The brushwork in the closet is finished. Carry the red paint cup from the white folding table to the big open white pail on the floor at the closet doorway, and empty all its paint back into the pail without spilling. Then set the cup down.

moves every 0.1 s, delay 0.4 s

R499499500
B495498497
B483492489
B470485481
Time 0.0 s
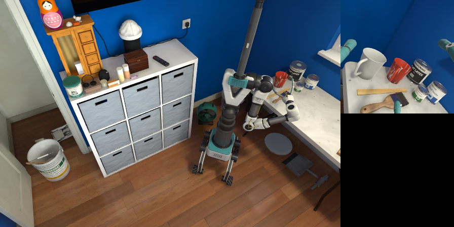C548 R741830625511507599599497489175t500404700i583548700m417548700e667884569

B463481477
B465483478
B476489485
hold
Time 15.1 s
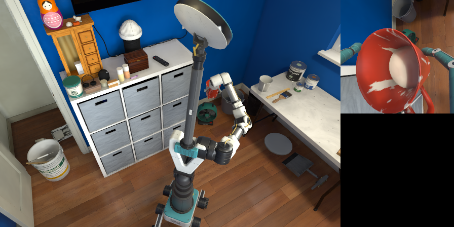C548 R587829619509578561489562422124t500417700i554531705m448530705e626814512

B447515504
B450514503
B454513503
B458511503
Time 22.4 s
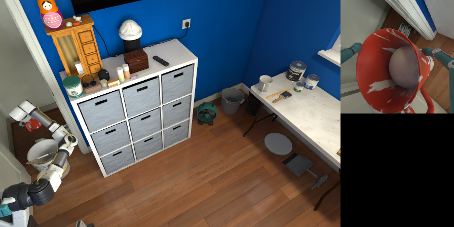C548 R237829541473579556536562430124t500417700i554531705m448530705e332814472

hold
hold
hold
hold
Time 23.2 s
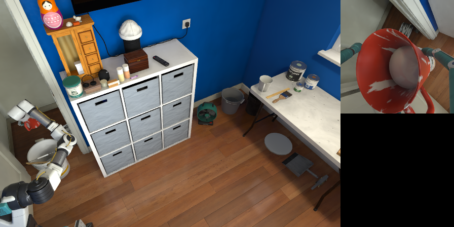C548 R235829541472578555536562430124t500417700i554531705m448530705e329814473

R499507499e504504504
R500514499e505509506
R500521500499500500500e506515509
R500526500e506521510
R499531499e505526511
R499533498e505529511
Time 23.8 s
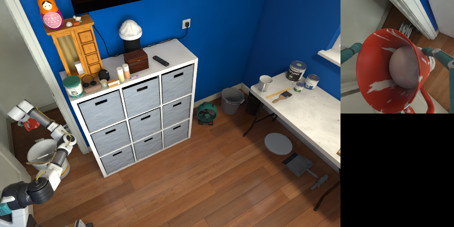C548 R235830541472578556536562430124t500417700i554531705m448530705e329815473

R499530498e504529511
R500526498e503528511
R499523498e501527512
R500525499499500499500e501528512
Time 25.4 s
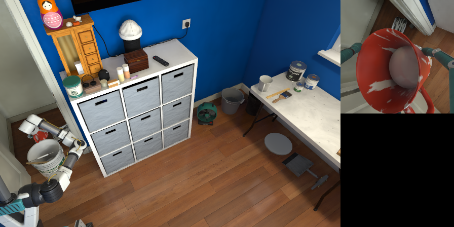C548 R235867542473580554536561429124t500417700i554531705m448530705e333850489

R500520498e501528513
R500519498501500500500e500528513
R500518498e500527514
R500515497e499526515
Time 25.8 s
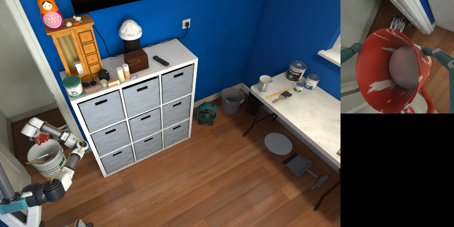C548 R235877541473580554536561429124t500417700i554531705m448530705e333860493

R500510497501500500500e499521514
Re500513510
R500498497
hold
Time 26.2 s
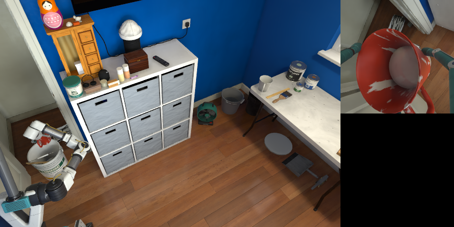C548 R235883541473579554536561429124t500417700i554531705m448530705e333868498

R499497498
R499499499500500500500
hold
hold
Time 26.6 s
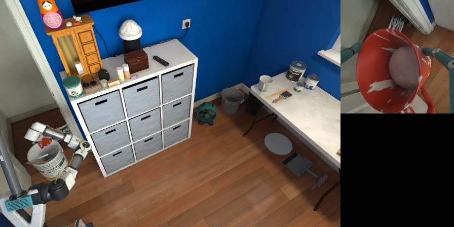C548 R235887541472579555536562430124t500417700i554531705m448530705e333873502

R493505501500501502500e504501499
R485512504499502504500e503499500
R475523508498503507500e497508498
R466531512497504510500e490520496
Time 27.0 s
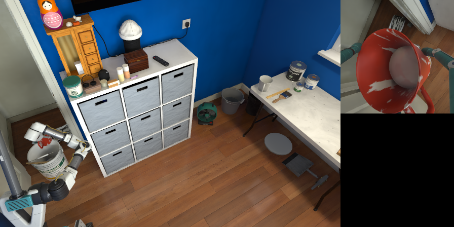C548 R235886541472579555536562430124t500417700i554531705m448530705e332873502

R459539514497505512500
R454542516497506513500
R452544516497506514500
R451545517497506514500
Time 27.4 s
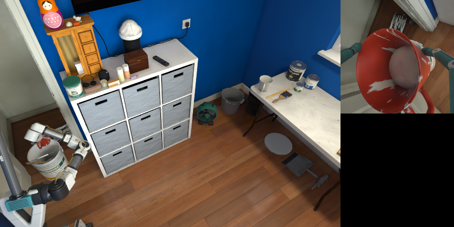C548 R230891543470578555531563428124t500417700i554531705m448530705e332872502

R451545517497506514500
R451545517497506514500
R451545517497506515500
R451546517497506515500
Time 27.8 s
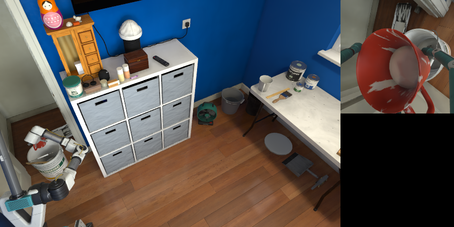C548 R215906549462575554517563424124t500417700i554531705m448531705e325882500

R451546517497506515500
R451545516497506514500
R451545516497506514500
R451545516497506515500
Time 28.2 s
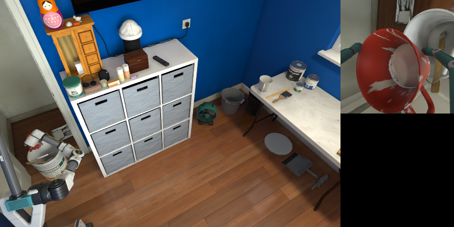C548 R198921555454571554501561421124t500417700i555531705m448531705e316892495

R452544516496506516500
R455541514495507518500
R467529510493507519500
R480517504492506520500
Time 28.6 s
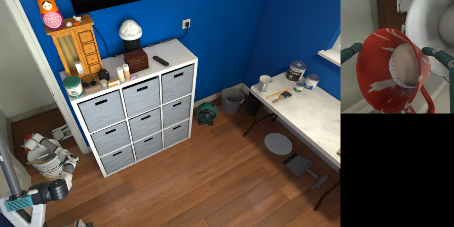C548 R181937562448565555486557419124t500417700i555531705m448531705e304899489

R493504500491505520500
R500497498490504520500
R504494498491503518500
R505493498491502516500
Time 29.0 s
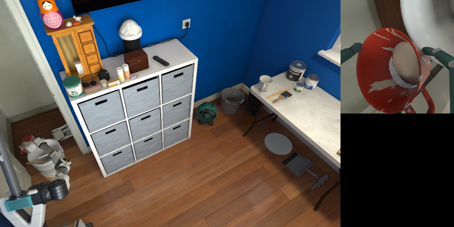C548 R167950567440558555470547417124t500417700i555531705m449531705e290902483

R505493498492502514500
R504494497492501513500
R504493497491501512500
R505493498491501512500
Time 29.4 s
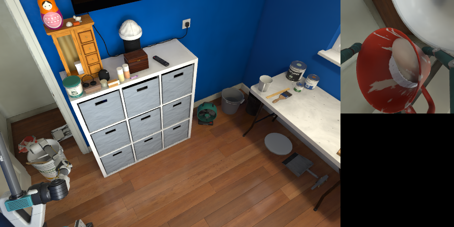C548 R166950567432551552458532415124t500417700i556531705m449531705e291907479

R506493498491501512500
R506493498491501512500
R506492498491500512500
R506492498490500512500
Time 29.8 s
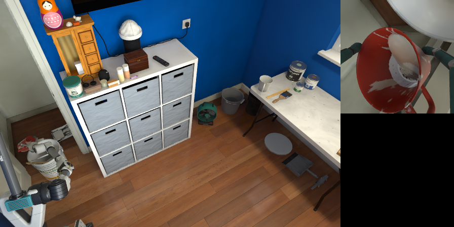C548 R167948566425544549453515413124t500417700i556530705m450530705e294910478

R507493498490500511500
R507491498490500511500
R506491498490499511500
R507492499489499511500
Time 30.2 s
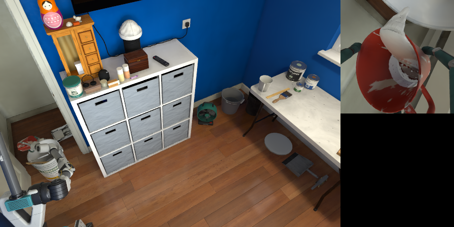C548 R168946566419539545451499413124t500416700i556530705m450530705e296913476

R507492500489499511500
R508491500488499511500
R509490500485498513500
R510489500483498514500
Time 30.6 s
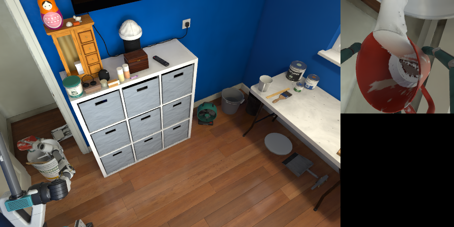C548 R170944566415533540453483414124t500416700i556530705m450530705e296916474

R511489501481497514500
R511489501481497514500
R511490503481496513500
R511491503481496513500
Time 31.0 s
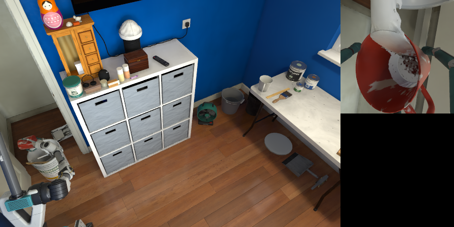C548 R173941566410527534458463417124t500416700i556530705m449530705e295917472

R511492503481496512500
R509493502483496510500
R507494501486496508500
R505496500490497505500
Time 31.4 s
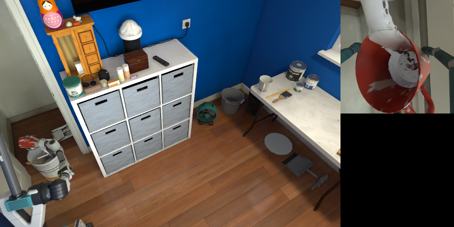C548 R176938566406519527467443425124t500416700i556530705m449529705e294916473

R503497499494498503500
R502498499
hold
hold
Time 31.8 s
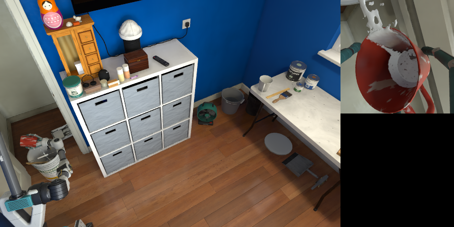C548 R179936567402511518480424438124t500416700i555530705m449529705e292912476

hold
hold
hold
R501498498
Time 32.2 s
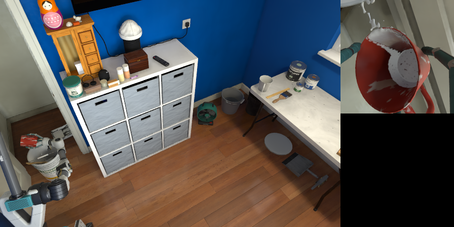C548 R179936567402510516482422441124t500416700i555530705m449529705e291910477

hold
hold
R501498498
hold
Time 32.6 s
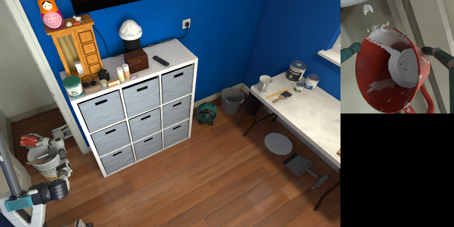C548 R179936567402510516482422441124t500416700i555530705m449529705e291910477

hold
hold
hold
hold
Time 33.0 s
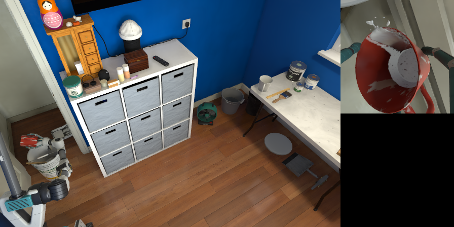C548 R179936567402510516482422440124t500416700i555530705m449529705e291910477

hold
hold
hold
hold
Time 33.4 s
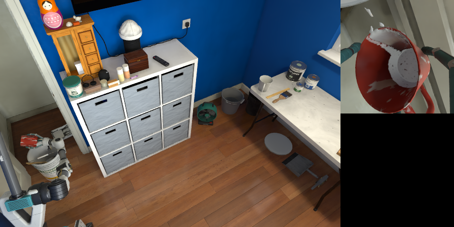C548 R179936567402510516482422440124t500416700i555530705m449529705e292911477

hold
hold
hold
hold
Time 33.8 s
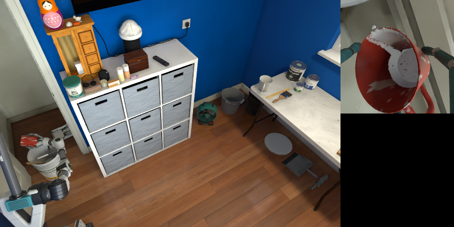C548 R179936567402510516482422440124t500416700i555530705m449529705e292911477

hold
hold
hold
hold
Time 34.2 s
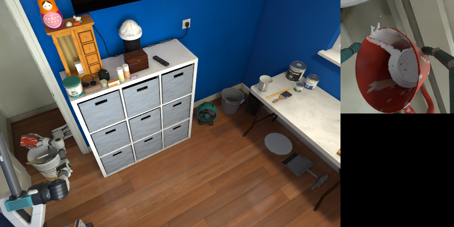C548 R179936567402510516482422440124t500416700i555530705m449529705e292911477

hold
hold
hold
hold
